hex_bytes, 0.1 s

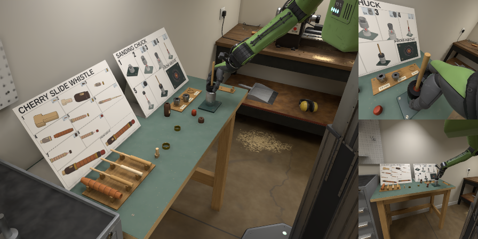R 162 638 1246, -35 93 -15, -19 8 98, 57, tips 15 10 124, 24 83 125, 6 83 126, -10 40 66. Base. Camera 741, 1 55 84, 100 -2 0

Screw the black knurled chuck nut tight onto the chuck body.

8018058069067BC5B38048008008008008008008007E7800800800800800800800
